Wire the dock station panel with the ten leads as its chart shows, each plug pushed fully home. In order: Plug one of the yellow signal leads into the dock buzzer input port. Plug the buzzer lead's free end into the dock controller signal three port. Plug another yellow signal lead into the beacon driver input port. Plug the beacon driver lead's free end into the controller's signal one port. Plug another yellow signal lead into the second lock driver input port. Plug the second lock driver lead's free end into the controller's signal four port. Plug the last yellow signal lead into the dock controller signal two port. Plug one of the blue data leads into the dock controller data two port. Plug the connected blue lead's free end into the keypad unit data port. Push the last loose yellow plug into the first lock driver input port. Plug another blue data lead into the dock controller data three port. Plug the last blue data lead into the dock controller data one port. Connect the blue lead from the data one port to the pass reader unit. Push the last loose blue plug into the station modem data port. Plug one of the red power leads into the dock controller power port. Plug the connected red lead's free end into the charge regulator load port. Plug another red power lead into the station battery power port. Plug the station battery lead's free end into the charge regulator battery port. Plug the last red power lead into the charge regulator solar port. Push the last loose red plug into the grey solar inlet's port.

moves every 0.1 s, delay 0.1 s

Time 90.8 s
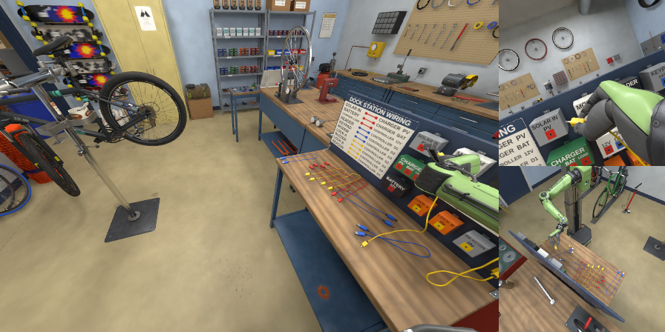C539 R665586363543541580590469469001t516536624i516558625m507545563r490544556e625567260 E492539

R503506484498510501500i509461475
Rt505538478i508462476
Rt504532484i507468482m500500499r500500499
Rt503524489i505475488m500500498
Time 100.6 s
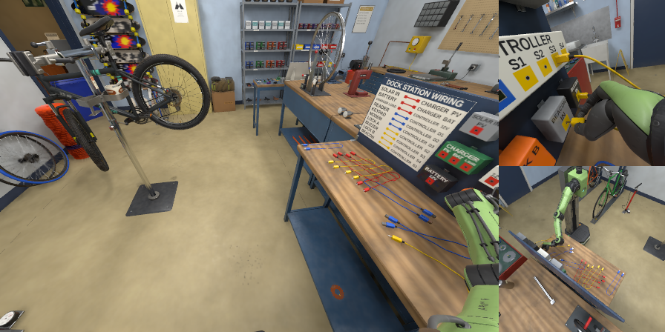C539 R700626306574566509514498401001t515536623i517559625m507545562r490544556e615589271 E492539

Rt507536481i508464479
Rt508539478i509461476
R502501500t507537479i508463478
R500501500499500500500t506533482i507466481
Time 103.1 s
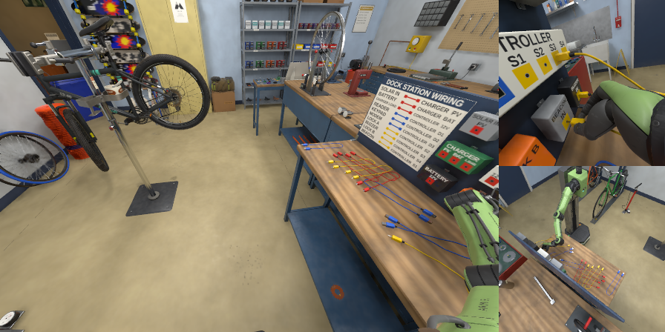C539 R700627306574566509514498401002t516536624i516559625m507545563r490544556e615589271 E492539

R501499500504503501500
R503500500504503501500t503524490i504476489
R504500500505503501500t504528487i505472486
R504500500504502500500t505532484i506469483
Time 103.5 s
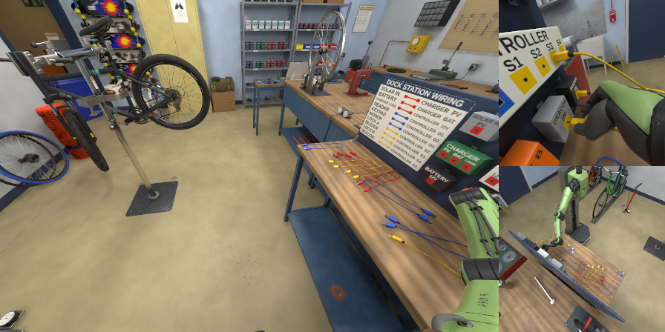C539 R701627306574567510509505401001t515536624i517559625m507545563r490544556e615588273 E492539

R504501501504501500500t506535482i505465479
R504501501504501501500t508538479i507461476
R504500501503501501500t509540477i509460475
R504500501502500500500
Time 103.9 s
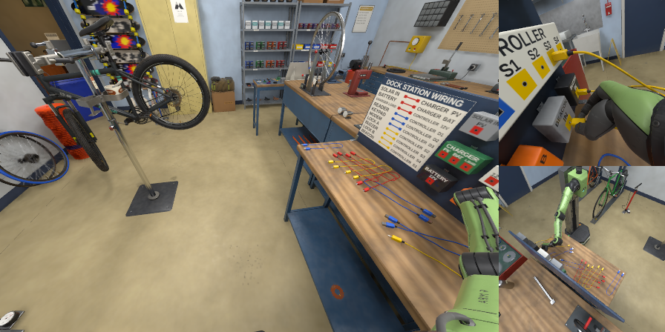C539 R702627307573567511506510401000t514537624i516559625m507545563r490544556e614587275 E492539

hold
R504501500501500500500
hold
hold
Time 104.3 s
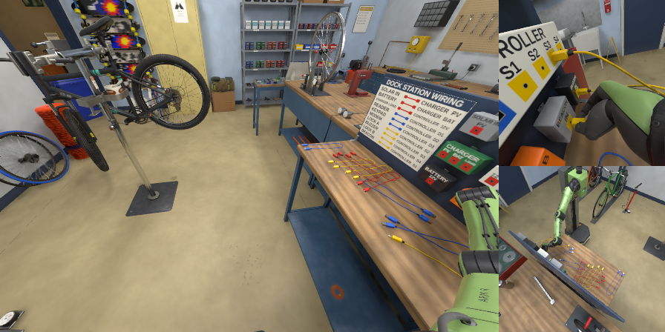C539 R703627307573567512506512401000t514538623i516559625m507545563r490544556e614586276 E492539

R504501499504503501500t509538478i509461475
R504500499507506502500t510536480i509462477
R505500500508506502500
R506501500507504501500t510535481i508463479
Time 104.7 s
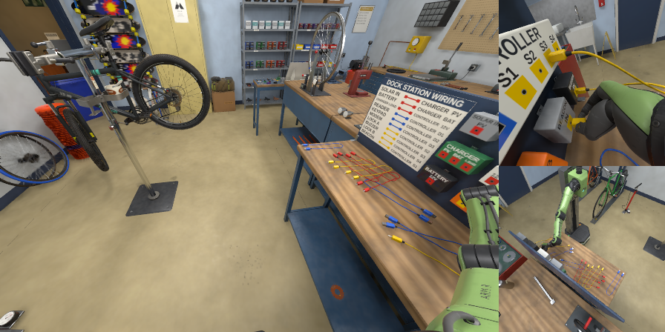C539 R703627307573568513500519402000t513538623i516559625m507545563r490544556e614584278 E492539

R507501499506503501500
R508502499506502501500
R508502500505501501500t511534482i508464480
R507502500504501500500
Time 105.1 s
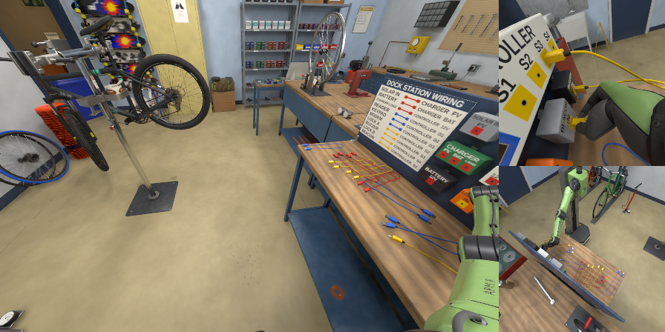C539 R704626307572568515495527404000t513538623i516559625m507545563r490544556e614581280 E492539

hold
R506502500
Rt512533483i508464480
Rt508534482
E498500
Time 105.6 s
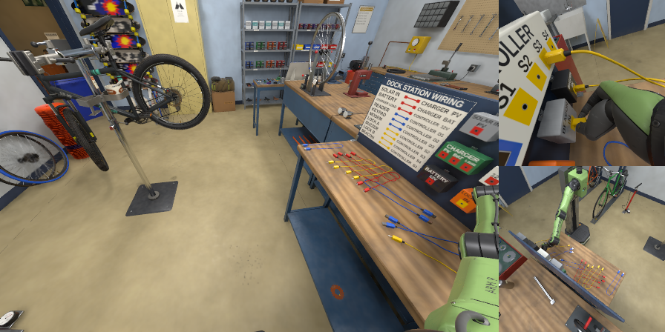C539 R705626307572568516494529405000t512538623i516560625m507545563r490544556e615580281 E492539

E483499
E455497
E420494
R504502501500499500500 E391491
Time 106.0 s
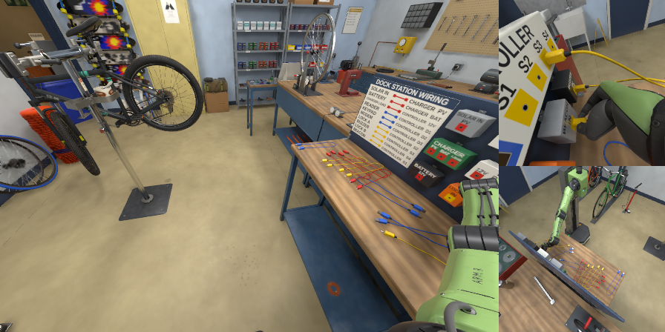C539 R699626321571567521500530404000t511538623i516560625m507545563r490544556e611580289 E488539

E373490
E370490
E383491
E409493
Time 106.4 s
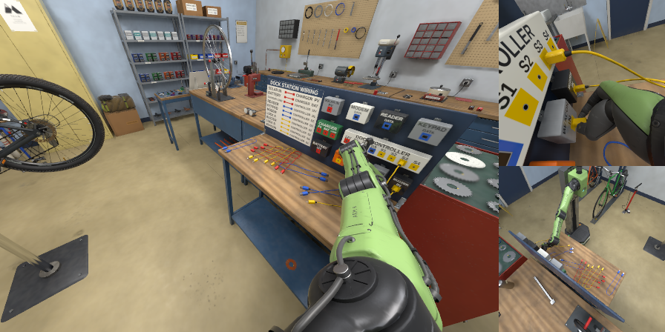C537 R630627405551568553547529417000t511538623i516560625m507545563r490544556e568581334 E459537

E445496
hold
hold
hold
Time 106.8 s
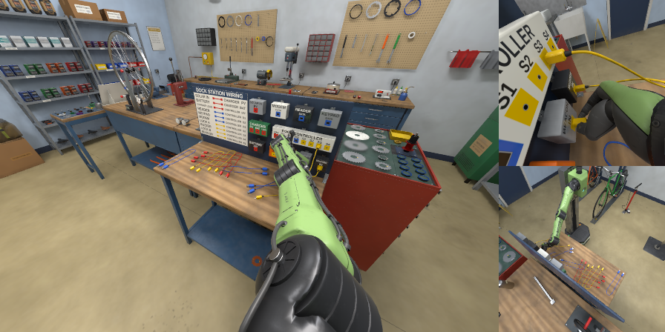C535 R569628436533568566570529435000t511538623i516560625m507545563r490544556e532582350 E441536

hold
hold
hold
R501502502498497495500t508526488i506472487
R499502500496495491500t503509497i502490497
